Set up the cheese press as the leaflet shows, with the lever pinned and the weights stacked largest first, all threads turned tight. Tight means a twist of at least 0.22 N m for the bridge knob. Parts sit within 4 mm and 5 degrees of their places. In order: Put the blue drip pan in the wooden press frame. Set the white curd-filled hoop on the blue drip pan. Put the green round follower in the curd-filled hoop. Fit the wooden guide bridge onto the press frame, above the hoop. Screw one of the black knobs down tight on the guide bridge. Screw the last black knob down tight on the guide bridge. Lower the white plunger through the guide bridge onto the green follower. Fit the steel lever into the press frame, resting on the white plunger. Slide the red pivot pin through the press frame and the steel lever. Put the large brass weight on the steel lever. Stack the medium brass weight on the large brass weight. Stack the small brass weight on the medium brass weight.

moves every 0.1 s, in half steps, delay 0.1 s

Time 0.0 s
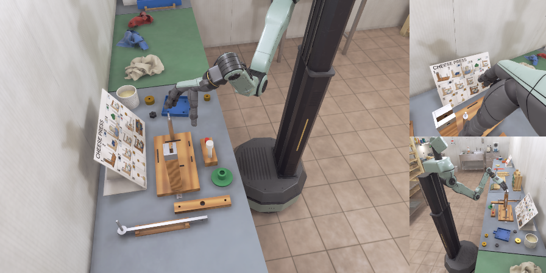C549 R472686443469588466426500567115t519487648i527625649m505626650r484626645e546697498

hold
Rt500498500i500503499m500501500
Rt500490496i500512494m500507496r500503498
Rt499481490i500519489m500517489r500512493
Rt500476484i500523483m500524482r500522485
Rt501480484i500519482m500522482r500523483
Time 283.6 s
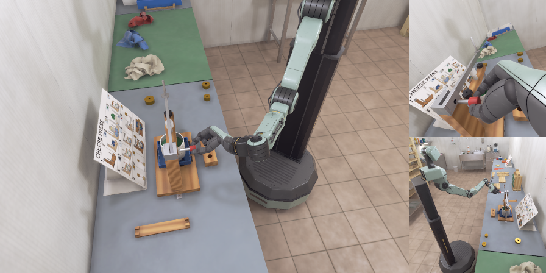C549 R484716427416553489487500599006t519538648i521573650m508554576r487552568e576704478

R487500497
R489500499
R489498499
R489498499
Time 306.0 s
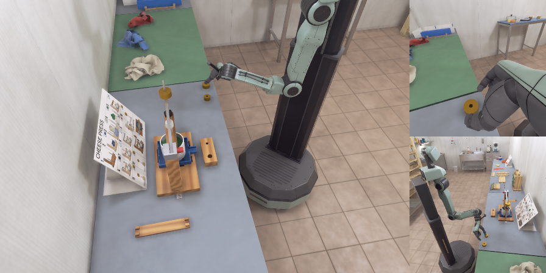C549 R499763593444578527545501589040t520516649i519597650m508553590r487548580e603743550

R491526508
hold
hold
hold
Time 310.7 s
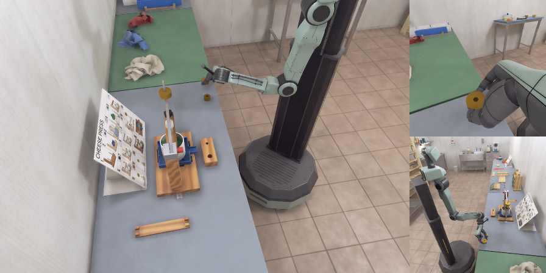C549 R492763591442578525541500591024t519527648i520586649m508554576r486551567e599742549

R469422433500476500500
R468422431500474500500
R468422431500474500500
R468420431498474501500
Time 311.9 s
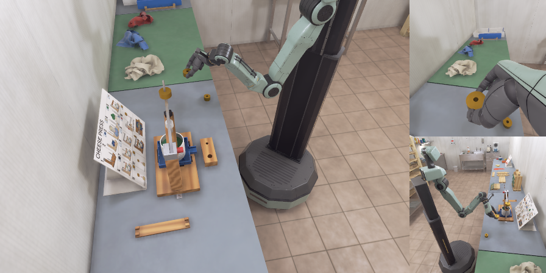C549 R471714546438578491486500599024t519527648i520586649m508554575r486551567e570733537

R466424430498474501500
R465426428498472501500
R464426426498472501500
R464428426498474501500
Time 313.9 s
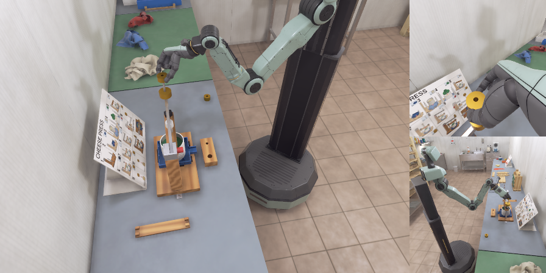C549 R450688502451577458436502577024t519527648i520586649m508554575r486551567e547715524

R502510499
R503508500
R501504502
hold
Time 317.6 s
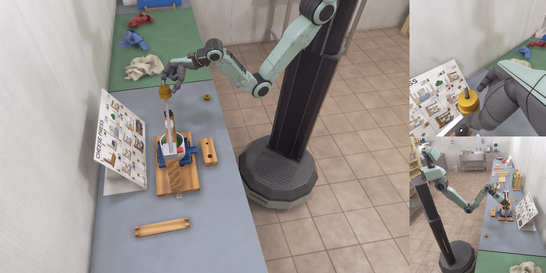C549 R456703506451577458436502577037t519517649i520595650m508552589r487548579e559726529

hold
hold
hold
R510508510500508500500t501503500i500497500
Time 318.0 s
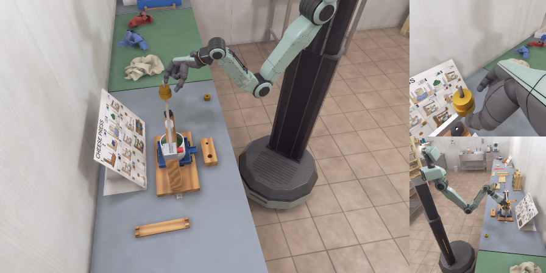C549 R457703507452577458436502577037t519517649i520595650m508552589r487548579e559726530

R524518524500514500500
R541534541500520500500t501511499i501489499m500500497r500500498
R555546558500528500500t500500499i500499500m499500500r500500501
R563552565502530499500t500498500m500500501r500500501
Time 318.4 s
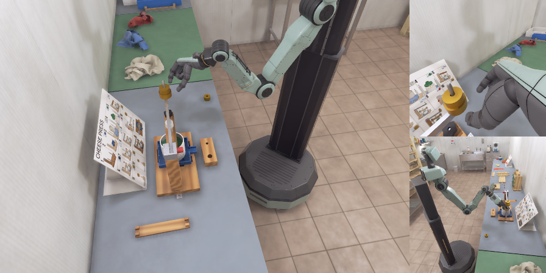C549 R465710516446577466449502586027t520524648i520588649m508552588r487548578e568731532

R563554565502530499500
R560556565502532499500
R560558565502532499500
R560560565502532499500
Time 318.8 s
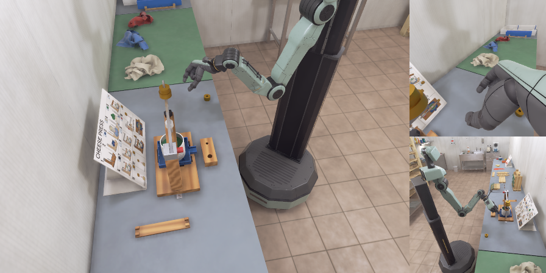C549 R478722531440577480470501595033t520520648i520592650m508552590r487548580e584738538

R560560565502534499500
R557562564502534499500
R554564564502532499500
R552566564502532499500
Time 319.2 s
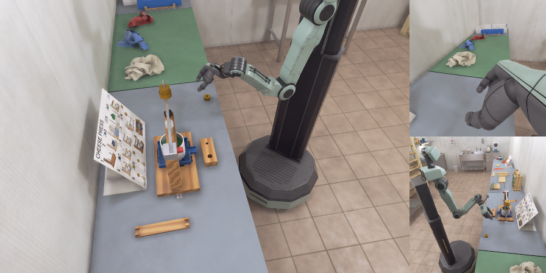C549 R489734544437577494491501600033t520520649i520592650m508552590r487548580e598742544

R547570562502532499500
R541574560502532499500
R534578558502530499500
R521586552500528497500
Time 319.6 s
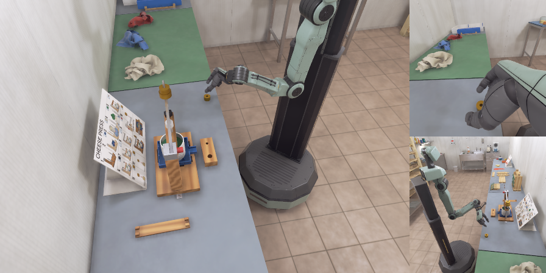C549 R500752560438577511518500598033t520520649i520592650m508552590r487548580e608743549

R510586544500524497500
R497570528502518499500
R490550513500510500500
R491524505500504500500
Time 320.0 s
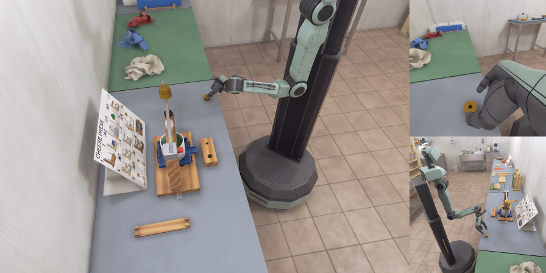C549 R500766567440578519531500595033t520520649i520592650m508552590r487548580e609743549

R498506501
hold
hold
R494512502
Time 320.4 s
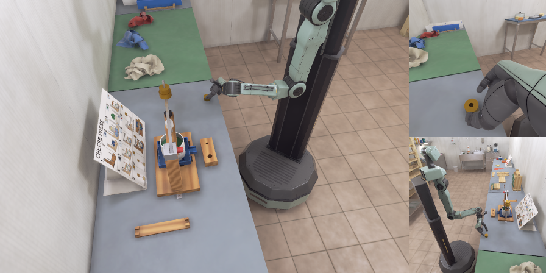C549 R499768568440578520531500595033t520520649i520592650m508552590r487548580e608743549

R488526504500502500500
R487530506
R488530504
R490524503
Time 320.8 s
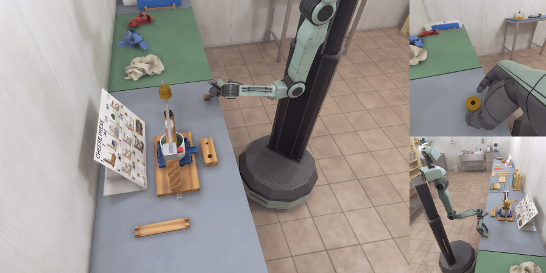C549 R497775569440578520532500595033t520520649i520592650m508552590r487548580e607743548

R494514502
R498506501
hold
hold
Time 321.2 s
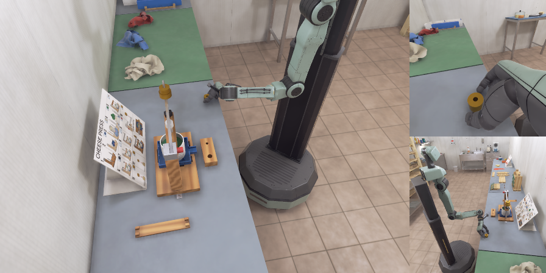C549 R496777569440578520532500595033t520520649i520592650m508552590r487548580e606743548

R500500500
Rt500502500i500499500
Rt500505500i500496500
hold
Rt500504500i500496500
Rt500504500i500496500
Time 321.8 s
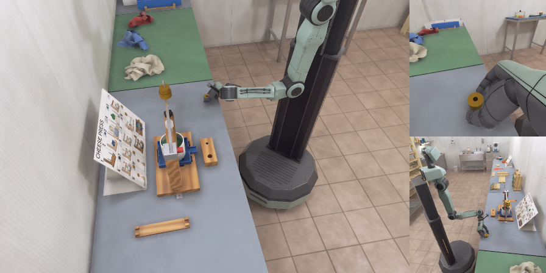C549 R496777569440578520532500595026t520525649i520588650m508552590r487548580e606743548

Ri500496500
Rt499503500i500496500
Rt499504500i500496500
Ri500496500
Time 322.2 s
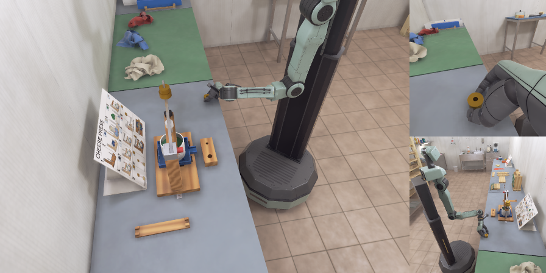C549 R496777569440578520532500595020t519529649i520583650m508552590r487548580e606743548

Rt500504500i500496500
Rt500504500i500501500
Ri501496499
Rt501513497i502485497m500500497r500500497
Rt502522493i503476493m500499496r500500496
R500498500t503525492i504474492m500500496
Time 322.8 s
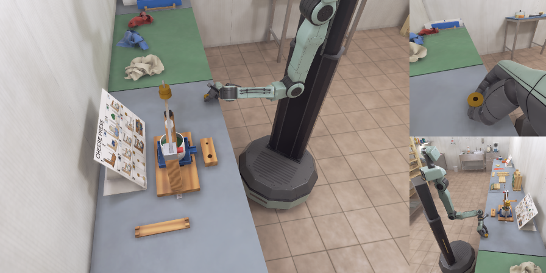C549 R496777569440578520532500595015t519532649i520581650m508552587r487549577e606743548

R500486500t503527492i505474492m500500496r500500497
R500472500m500500496r500500497
R500464500m500500496r500500497
R500466500t503526492i502474491m500500496r500501497
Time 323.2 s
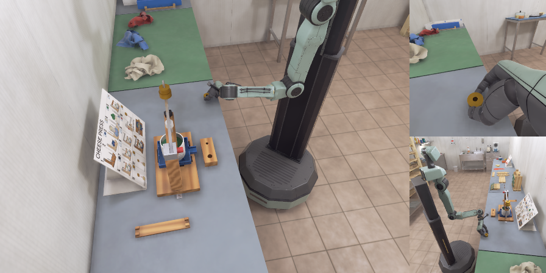C549 R496773569440578520532500595014t519533649i522580650m508552582r487549574e606743548

R500478500m500500496r500501497
hold
R500498500t504526492m500501497r500501497
hold
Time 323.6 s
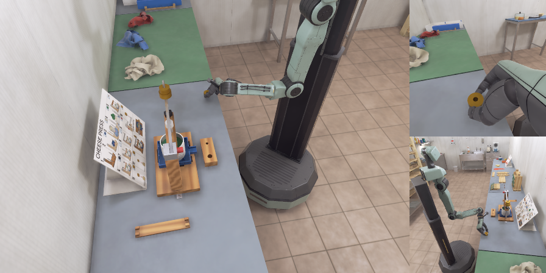C549 R496769569440578520532500595014t519533649i520580650m508552578r487550570e605743548

R499496498500498500500
R495484491500494500500m500501499r500502499
R488468482500490500500
R476444468500484500500
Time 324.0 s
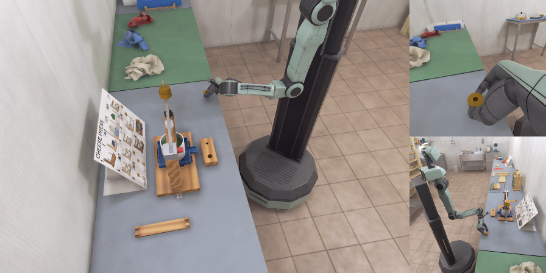C549 R495767568440578518529500596015t519533649i520580650m508554576r486552568e605743548

R468426454500478500500
R464418449500478500500
R464416449500478500500
R463414448498476501500
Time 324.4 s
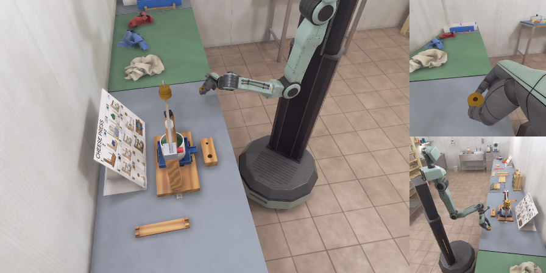C549 R488751557438578509515500599015t519533649i520580650m508554576r486552568e597742545

R463414448498476501500
R463416448500476500500
R463416448500476500500
R463416448498476501500
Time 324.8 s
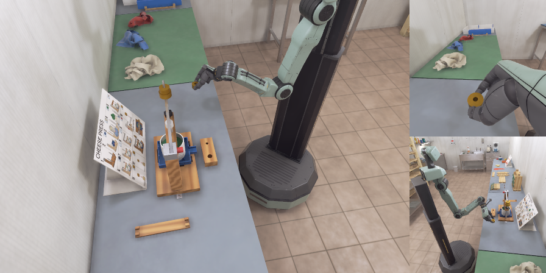C549 R480732545438578498496500600015t519533649i520580650m508554576r486552568e585739540

R463416448498474501500
R463416448500474500500
R461416449500476500500
R460418447498476501500
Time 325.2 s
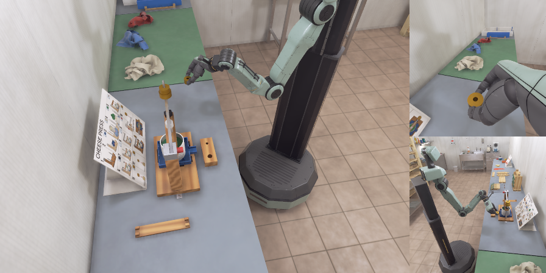C549 R471714533439578486478500597015t519533649i520580650m508554576r486552568e570732533

R460420445498474501500
R460420445500476503500
R460420445500476503500
R458422441500474500500
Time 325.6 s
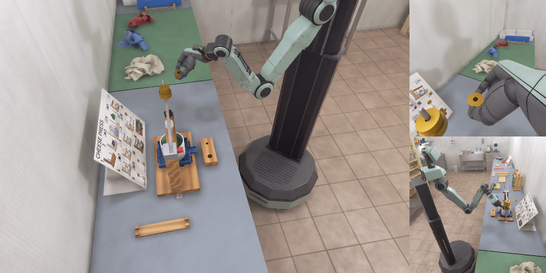C549 R462696520442578475460500592015t519533649i520580650m508554576r486552568e556723526

R455428438500474500500
R453444435498474501500
R453464435498474501500
R470498457498480501500
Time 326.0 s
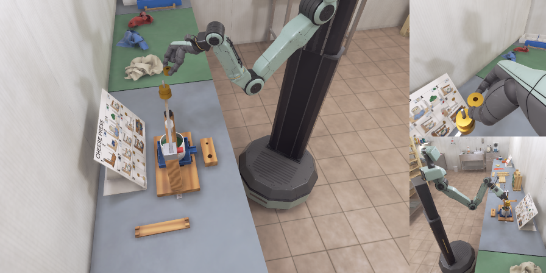C549 R453683506449578464443500582015t519533649i520580650m508554576r486552568e544712521

R488528482498490501500
R499526498498496501500
R501508502
hold
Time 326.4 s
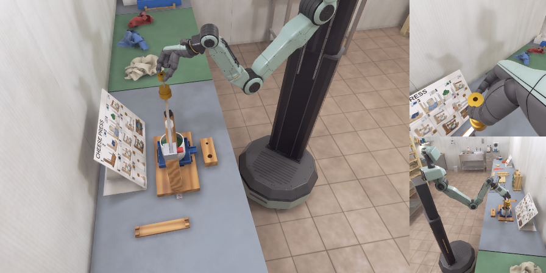C549 R450686501452578460437501577015t519533649i520580650m508554576r486552568e546714522

hold
hold
R503504503498500501500
R502508506
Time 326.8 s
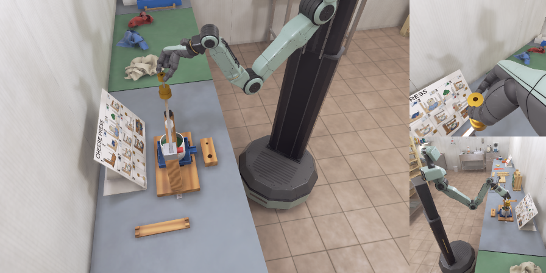C549 R450687501451577459437501577015t519533649i520580650m508554576r486552568e546714523

R501508504
R501508502
R502512499
R502512499
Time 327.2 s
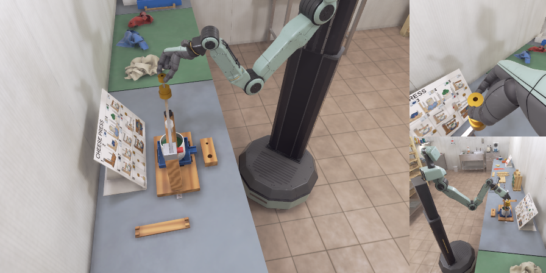C549 R450689502451577459437501577015t519533649i520580650m508554576r486552568e548716523

R502508499
R501504502
hold
hold
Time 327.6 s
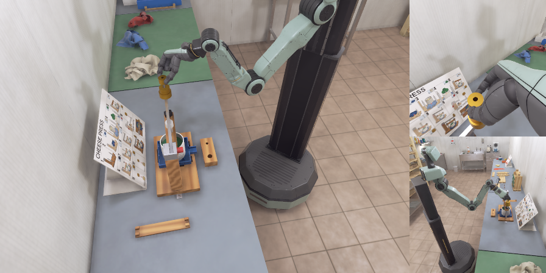C549 R450690502451577459437501577015t519533649i520580650m508554576r486552568e549717524

hold
R502514499
R502532496
R503534497
R502524499
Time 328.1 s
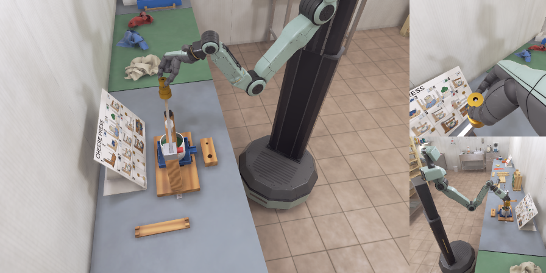C549 R450696502451577459437501577015t519533649i520580650m508554576r486552568e552719525

R500512500
hold
hold
hold
Rt503520494i503480494
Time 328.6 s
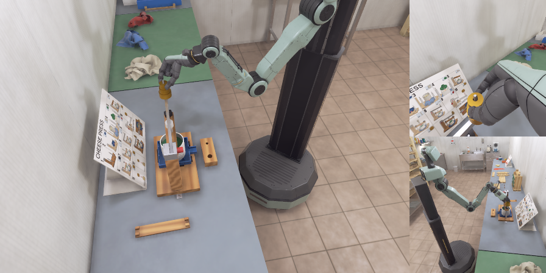C549 R450697502451577459437501577017t520531649i520581650m508554576r486552568e553720525

Rt501507499i501493499
Rt500499500i500501500
R502502499
hold
Rt500499500i500500499
Rt500497500i500502500
Rt500492500i499507500m500499504r500498503
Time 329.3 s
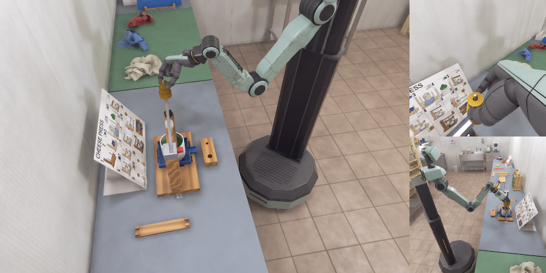C549 R450697501451577459437501577020t519529649i520583650m508554576r486552568e553720525

Rt500490500i499510500m500499507r500497507
Rt500490500i500511500m500500507r500497508
Rt500490500i500510500m500500507r500499507
Rt500490500i500510500m500500506r500500505
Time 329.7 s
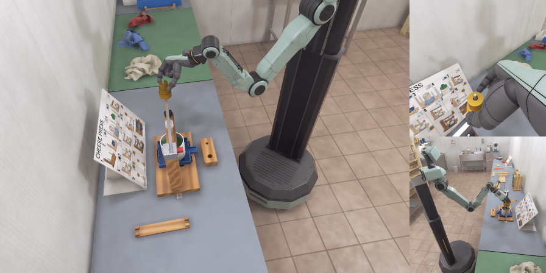C549 R450698501451577459437501577038t519517649i519596650m508553584r487549576e553720525

Rt500489500i500510500m499499505r500500503
Rt500489500i500510500
Rt500491500i500508500
Rm500500501
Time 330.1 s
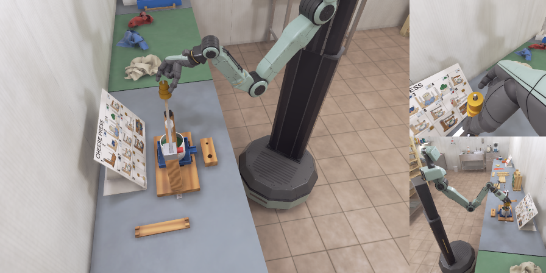C549 R450697501451577459437501577058t519504649i519609650m507552589r487549579e553720525

hold
hold
R503498503
R514498511
R530500525
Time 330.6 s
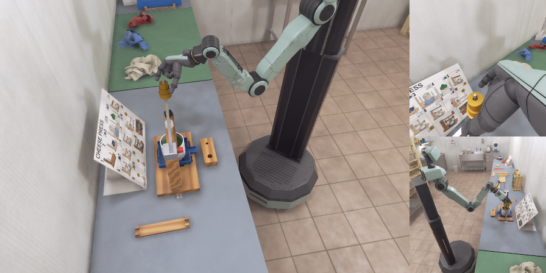C549 R451697502451577459437501577061t519501649i519611650m508552590r487549579e553721526

R552500543
R571500559
R577500566
R576500565
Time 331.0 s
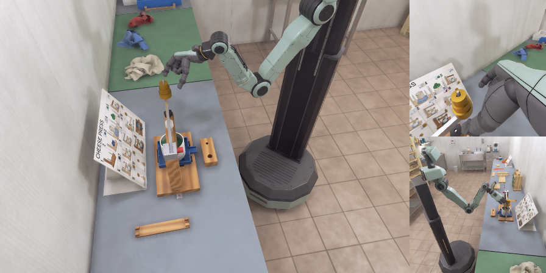C549 R463697512451577459437501577061t519501649i519611650m508552590r487549579e561727532

R561502551
R542502533
R519500518
hold
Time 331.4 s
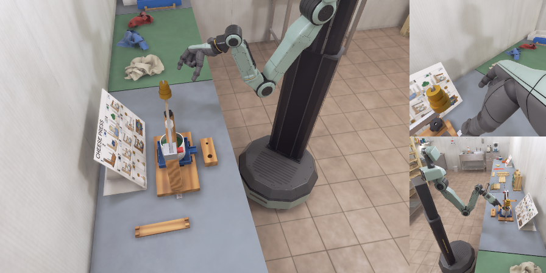C549 R475697522451577459437501577061t519501649i519611650m508552590r487549579e565731536

R500502500
hold
hold
hold
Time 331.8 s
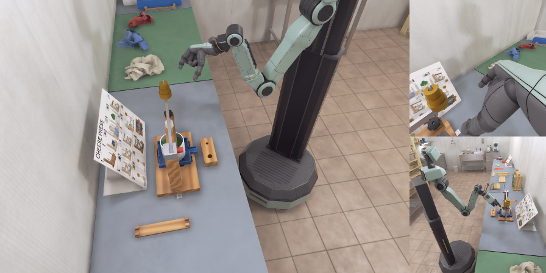C549 R475697522451577459437501577061t519501649i519611650m508552590r487549579e565731536

hold
hold
hold
hold
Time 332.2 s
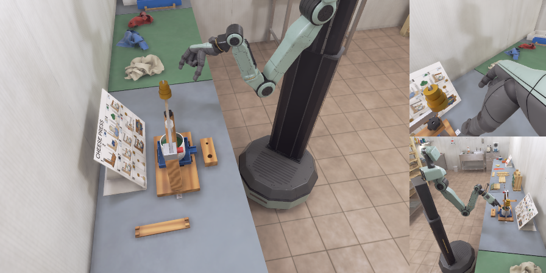C549 R475697522451577459437501577061t519501649i519611650m508552590r487549579e565731536

hold
hold
hold
hold
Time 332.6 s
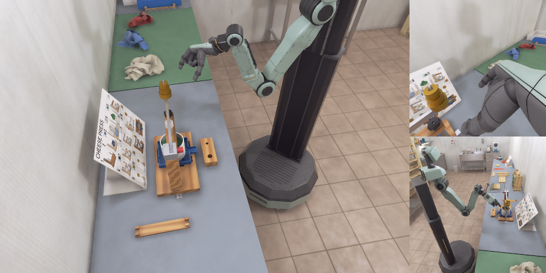C549 R475697522451577459437501577061t519501649i519611650m508552590r487549579e565731536

done
